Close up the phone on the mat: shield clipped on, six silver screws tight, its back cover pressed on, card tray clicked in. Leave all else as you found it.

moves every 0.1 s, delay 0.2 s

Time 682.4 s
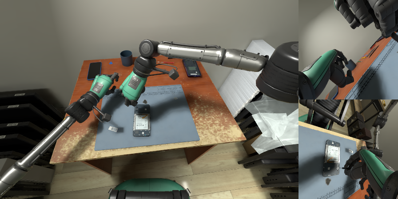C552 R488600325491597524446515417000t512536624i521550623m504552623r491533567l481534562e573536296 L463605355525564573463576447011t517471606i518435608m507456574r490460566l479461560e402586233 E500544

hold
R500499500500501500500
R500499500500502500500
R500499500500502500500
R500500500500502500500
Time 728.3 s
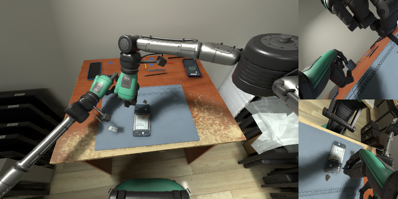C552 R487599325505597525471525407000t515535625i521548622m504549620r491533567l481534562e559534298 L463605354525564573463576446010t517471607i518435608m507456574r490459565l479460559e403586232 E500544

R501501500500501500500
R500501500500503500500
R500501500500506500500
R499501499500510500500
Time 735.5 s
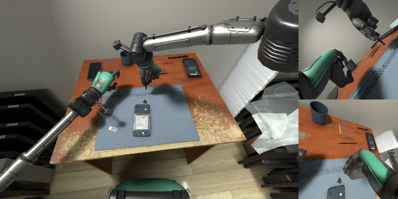C552 R498600352488598482549521584000t516537624i521549622m504549620r491533567l481534562e561518298 L463605360525564573463576446010t517471607i518435608m507456574r490459565l479460559e404585238 E500544

hold
hold
R500497501
R500496502500499500500
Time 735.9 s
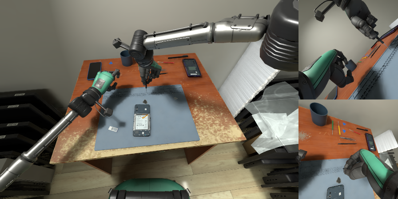C552 R498598352488598482549521584000t516537624i521549622m504549620r491533567l481534562e561517298 L463605360525564573463576446010t517471607i518435608m507456574r490459565l479460559e404585238 E500544

R498496500500491500500
R496498497500480500500
R494499493500465500500e516496498
R493500491500455501500e521497497
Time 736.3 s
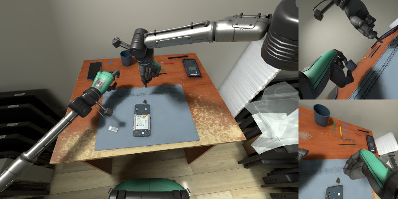C552 R498597352490598481538521590000t516537624i521549622m504549620r491533567l481534562e563517298 L463605360525564573463576446010t517471607i518435608m507456574r490459565l479460559e404585238 E500544

R493500489500450501500e522500497
R492500488500449500500e520505497
R492500487500449500500e516509498
R492499487500449500500e514512498
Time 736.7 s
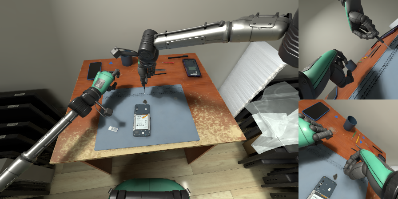C552 R495597348504598478475522594000t516537624i521549622m504549620r491533567l481534562e570517296 L463605360525564573463576446010t517471607i518435608m507456574r490459565l479460559e403585238 E500544

R494500487500449500500e510516499
R494500487500449500500e505519500
R495500488500449501500e500520501
R495501487500448501500e494520502
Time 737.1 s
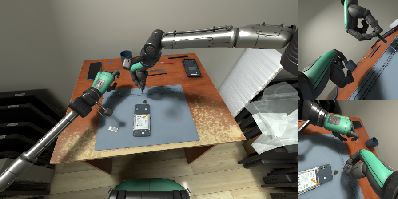C552 R492597343518597486420522556000t516537624i521549622m504549620r491533567l481534562e574523296 L463605360525564573463576446010t517471607i518435608m507456574r490459565l479460559e404585238 E500544

R495500487500448500500
R495500487500448500500
R495500488500448500500
R496500488500448500500e475509503
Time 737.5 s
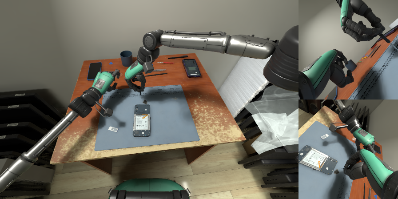C552 R491598338522598500403522490000t516537624i521549622m504549620r491533567l481534562e570531297 L463605360525564573463576446010t517471607i518435608m507456574r490459565l479460559e404586238 E500544

R497500489500449500500e473504502
R498500489500449500500e471502502
R497499490500448500500e469501500
R497500490500450500500e472500499
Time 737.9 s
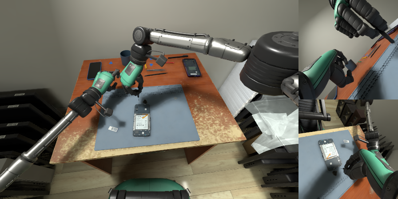C552 R489597334516598514433522429000t516537624i521549622m504549620r491533567l481534562e560533298 L463605360525564573463576446010t517471607i518435608m507456574r490459565l479460559e404585238 E500544

R498500492500459500500e478499499
R499500495500470500500e485499499
R499501498
R499502499500497500500
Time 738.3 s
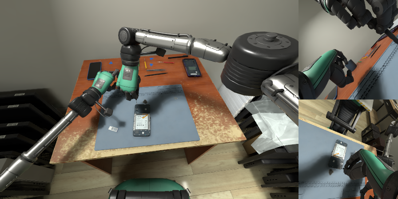C552 R488597331506598521484521404000t516537624i521549622m504549620r491533567l481534562e551533298 L463605360525564573463576446010t517471607i518435608m507456574r490459565l479460559e404585238 E500544

R500502499500504500500
R500501500500506500500
R500500500500506500500
R500500500500505500500
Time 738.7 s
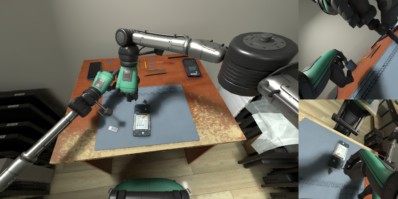C553 R488598331506598521483521404000t516537624i521549622m504549620r491533567l481534562e550533298 L463604360525564573463576446010t517471607i518435608m507456574r490459565l479460559e403585238 E500544

hold
hold
hold
L500500498
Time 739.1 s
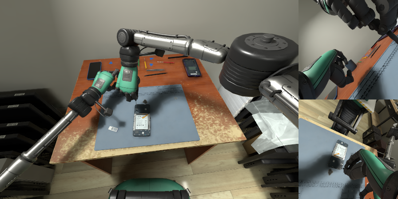C553 R488598331506598520479521405000t516537624i521549622m504549620r491533567l481534562e551534298 L463605360525564573463576446010t517471607i518435608m507456574r490459565l479460559e403585238 E500544

R500500500 L499500495
L499500492
L499499490
L499499491
L499500493
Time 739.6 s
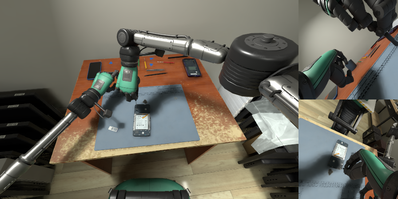C553 R488598331506598520479521405000t516537624i521549622m504549620r491533567l481534562e551534298 L463604357525564573463576446010t517471607i518435608m507456574r490459565l479460559e403585235 E500544

L500500496
hold
hold
hold
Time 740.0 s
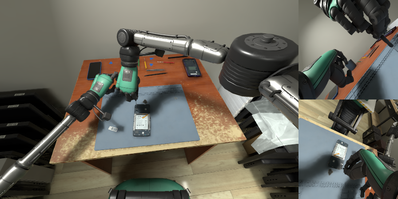C552 R488598331506598520479521405000t516537624i521549622m504549620r491533567l481534562e551534298 L463604355525564573463576446010t517471607i518435608m507456574r490459565l479460559e403586233 E500544

hold
hold
hold
hold
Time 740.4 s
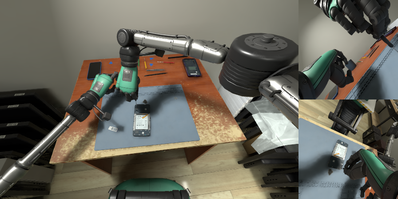C553 R488598331506598520479521405000t516537624i521549622m504549620r491533567l481534562e551534298 L463605355525564573463576446010t517471607i518435608m507456574r490459565l479460559e403586233 E500544

hold
hold
hold
hold
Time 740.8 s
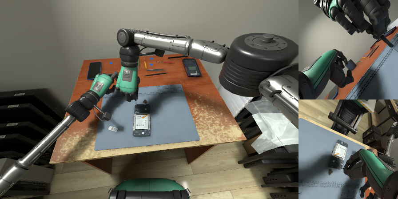C553 R488598331506598520479521405000t516537624i521549622m504549620r491533567l481534562e551534298 L463605355525564573463576446010t517471607i518435608m507456574r490459565l479460559e403586234 E500544

hold
hold
hold
hold
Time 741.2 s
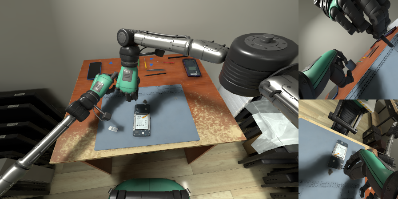C553 R488598331506598520479521405000t516537624i521549622m504549620r491533567l481534562e551534298 L463605355525564573463576446010t517471607i518435608m507456574r490459565l479460559e403586234 E500544

hold
hold
hold
hold
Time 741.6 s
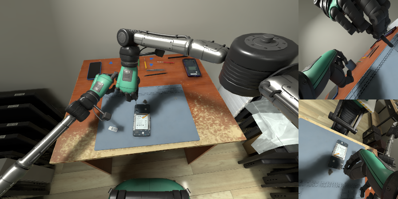C553 R488598331506598520479521405000t516537624i521549622m504549620r491533567l481534562e551534298 L463605355525564573463576446010t517471607i518435608m507456574r490459565l479460559e403586234 E500544

hold
hold
hold
hold
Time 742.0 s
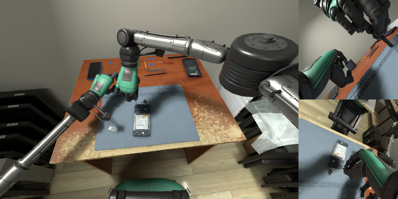C553 R488598331506598520479521405000t516537624i521549622m504549620r491533567l481534562e551534298 L463605355525564573463576446010t517471607i518435608m507456574r490459565l479460559e403586234 E500544

hold
hold
hold
hold
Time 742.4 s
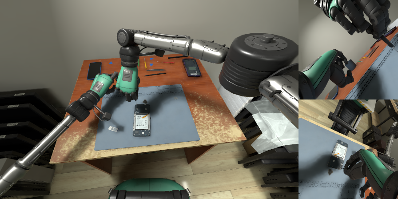C553 R488598331506598520479521405000t516537624i521549622m504549620r491533567l481534562e551534298 L463605355525564573463576446010t517471607i518435608m507456574r490459565l479460559e403586234 E500544

hold
hold
hold
hold
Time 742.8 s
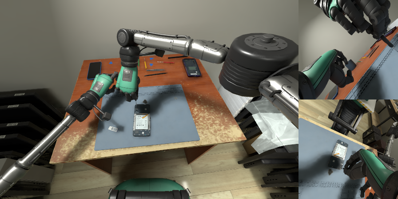C553 R488598331506598520479521405000t516537624i521549622m504549620r491533567l481534562e551534298 L463605355525564573463576446010t517471607i518435608m507456574r490459565l479460559e403586234 E500544

hold
hold
hold
hold
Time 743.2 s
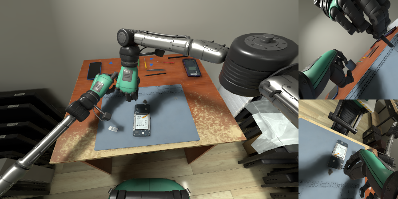C553 R488598331506598520479521405000t516537624i521549622m504549620r491533567l481534562e551534298 L463605355525564573463576446010t517471607i518435608m507456574r490459565l479460559e403586234 E500544

hold
hold
hold
hold
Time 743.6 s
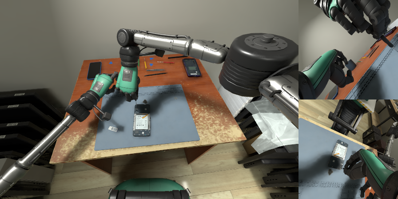C553 R488598331506598520479521405000t516537624i521549622m504549620r491533567l481534562e551534298 L463605355525564573463576446010t517471607i518435608m507456574r490459565l479460559e403586234 E500544

hold
hold
hold
hold
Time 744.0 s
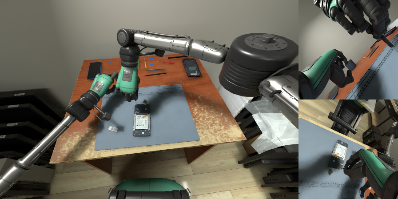C553 R488598331506598520479521405000t516537624i521549622m504549620r491533567l481534562e551534298 L463605355525564573463576446010t517471607i518435608m507456574r490459565l479460559e403586234 E500544

hold
hold
hold
hold
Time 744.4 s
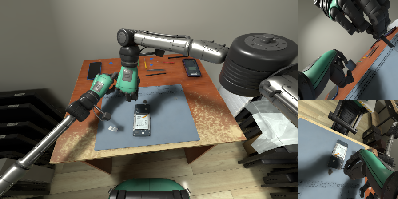C553 R488598331506598520479521405000t516537624i521549622m504549620r491533567l481534562e551534298 L463605355525564573463576446010t517471607i518435608m507456574r490459565l479460559e403586234 E500544

hold
hold
hold
hold
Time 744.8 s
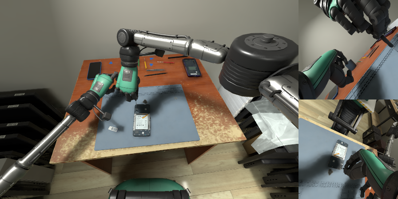C553 R488598331506598520479521405000t516537624i521549622m504549620r491533567l481534562e551534298 L463605355525564573463576446010t517471607i518435608m507456574r490459565l479460559e403586234 E500544

hold
hold
hold
hold
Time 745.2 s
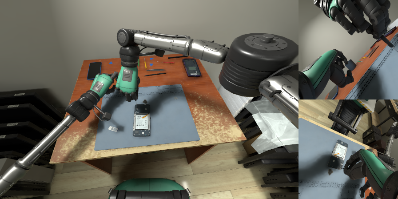C553 R488598331506598520479521405000t516537624i521549622m504549620r491533567l481534562e551534298 L463605355525564573463576446010t517471607i518435608m507456574r490459565l479460559e403586234 E500544

hold
hold
hold
hold
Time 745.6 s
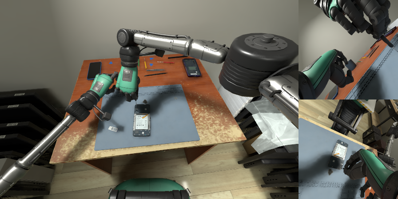C553 R488598331506598520479521405000t516537624i521549622m504549620r491533567l481534562e551534298 L463605355525564573463576446010t517471607i518435608m507456574r490459565l479460559e403586234 E500544

hold
hold
hold
hold
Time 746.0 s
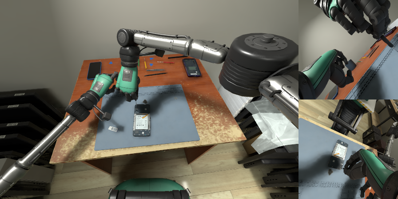C553 R488598331506598520479521405000t516537624i521549622m504549620r491533567l481534562e551534298 L463605355525564573463576446010t517471607i518435608m507456574r490459565l479460559e403586234 E500544

hold
hold
hold
hold
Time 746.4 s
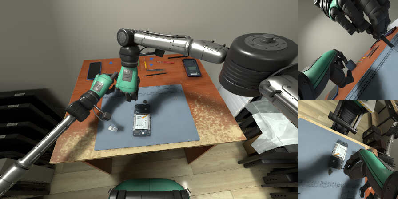C553 R488598331506598520479521405000t516537624i521549622m504549620r491533567l481534562e551534298 L463605355525564573463576446010t517471607i518435608m507456574r490459565l479460559e403586234 E500544

hold
hold
hold
hold
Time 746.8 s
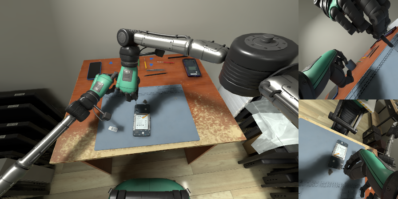C553 R488598331506598520479521405000t516537624i521549622m504549620r491533567l481534562e551534298 L463605355525564573463576446010t517471607i518435608m507456574r490459565l479460559e403586234 E500544

hold
hold
hold
hold
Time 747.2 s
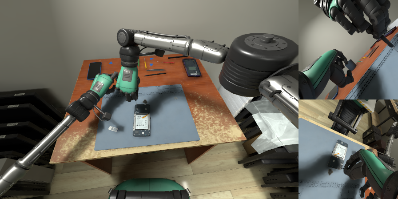C553 R488598331506598520479521405000t516537624i521549622m504549620r491533567l481534562e551534298 L463605355525564573463576446010t517471607i518435608m507456574r490459565l479460559e403586234 E500544

hold
hold
hold
hold
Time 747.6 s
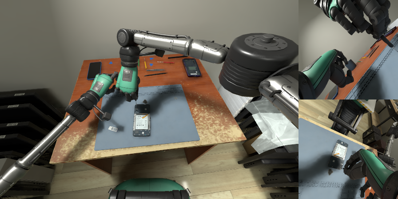C553 R488598331506598520479521405000t516537624i521549622m504549620r491533567l481534562e551534298 L463605355525564573463576446010t517471607i518435608m507456574r490459565l479460559e403586234 E500544

hold
hold
hold
hold
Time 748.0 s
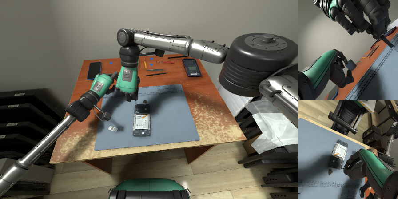C553 R488598331506598520479521405000t516537624i521549622m504549620r491533567l481534562e551534298 L463605355525564573463576446010t517471607i518435608m507456574r490459565l479460559e403586234 E500544

hold
hold
hold
hold
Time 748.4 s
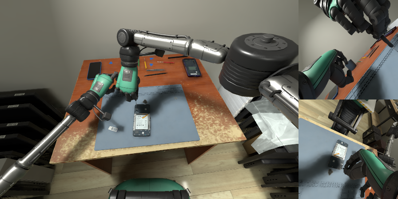C553 R488598331506598520479521405000t516537624i521549622m504549620r491533567l481534562e551534298 L463605355525564573463576446010t517471607i518435608m507456574r490459565l479460559e403586234 E500544

hold
hold
hold
hold
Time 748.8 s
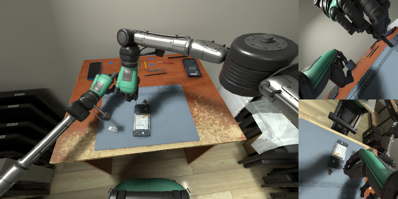C553 R488598331506598520479521405000t516537624i521549622m504549620r491533567l481534562e551534298 L463605355525564573463576446010t517471607i518435608m507456574r490459565l479460559e403586234 E500544

hold
hold
hold
hold
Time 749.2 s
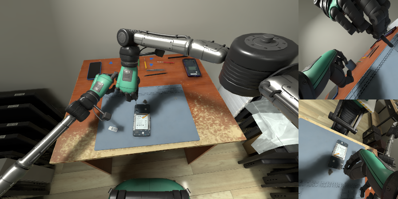C553 R488598331506598520479521405000t516537624i521549622m504549620r491533567l481534562e551534298 L463605355525564573463576446010t517471607i518435608m507456574r490459565l479460559e403586234 E500544

hold
hold
hold
R500500500
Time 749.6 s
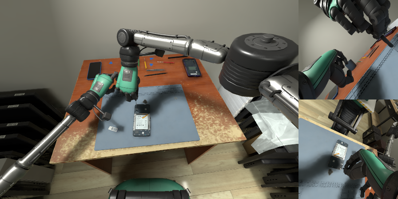C553 R488598331506598520479521405000t516537624i521549622m504549620r491533567l481534562e551534298 L463605355525564573463576446010t517471607i518435608m507456574r490459565l479460559e403586234 E500544

R500501500
hold
hold
R500500499
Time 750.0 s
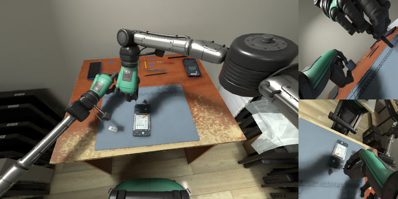C552 R488599331506598520479521405000t516537624i521549622m504549620r491533567l481534562e551534298 L463605355525564573463576446010t517471607i518435608m507456574r490459565l479460559e403586234 E500544

hold
hold
hold
hold
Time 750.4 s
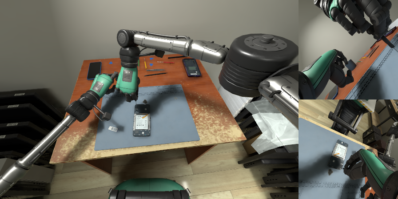C552 R488599331506598520479521405000t516537624i521549622m504549620r491533567l481534562e551534298 L463605355525564573463576446010t517471607i518435608m507456574r490459565l479460559e403586234 E500544

hold
hold
hold
hold
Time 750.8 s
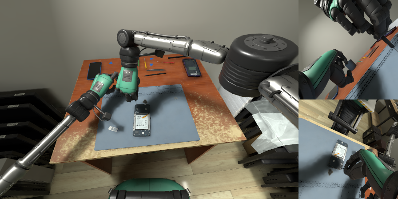C553 R488599331506598520479521405000t516537624i521549622m504549620r491533567l481534562e551534298 L463605355525564573463576446010t517471607i518435608m507456574r490459565l479460559e403586233 E500544

hold
hold
hold
hold
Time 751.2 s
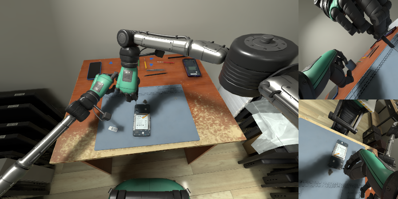C553 R488599331506598520479521405000t516537624i521549622m504549620r491533567l481534562e551534298 L463605355525564573463576446010t517471607i518435608m507456574r490459565l479460559e403586234 E500544

hold
hold
hold
hold
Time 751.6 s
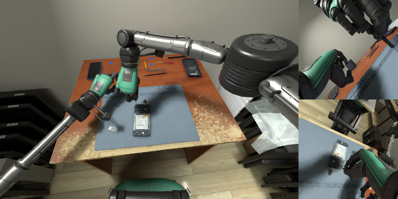C553 R488599331506598520479521405000t516537624i521549622m504549620r491533567l481534562e551534298 L463605355525564573463576446010t517471607i518435608m507456574r490459565l479460559e403586234 E500544

R500500500500502500500
R500500500500505500500
R500500500500508500500
R500500500500511500500
R499500499500512500500
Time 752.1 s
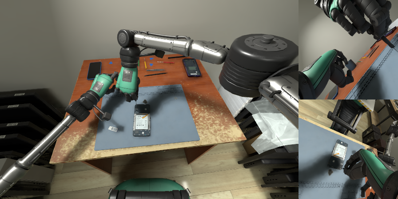C552 R488599331507598520475521406000t516537624i521549622m504549620r491533567l481534562e552534298 L463605355525564573463576446010t517471607i518435608m507456574r490459565l479460559e403586234 E500544

R499500499500512500500
R499500500500512500500
R499500500500512500500e507497500
R499500500500512500500
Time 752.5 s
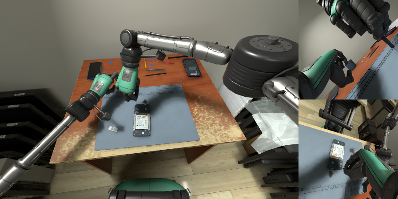C552 R487599331511598518458521412000t516537624i521549622m504549619r491533567l481534562e555535298 L463605355525564573463576446010t517471607i518435608m507456574r490459565l479460559e403586234 E500544

R500500500500512500500
R500500500500512500500
R500500500500512500500
R499500500500511500500
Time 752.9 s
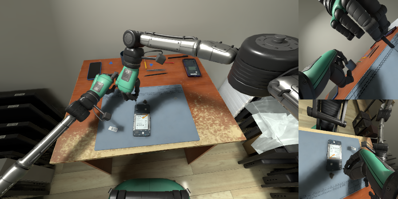C552 R487599331514598517445521419000t516537624i521549622m504548619r491533567l481534562e557534298 L463605355525564573463576446010t517471607i518435608m507456574r490459565l479460559e403586234 E500544

R499500500500512500500
R499500500500512500500
R500500500500512500500
R500500501500512500500
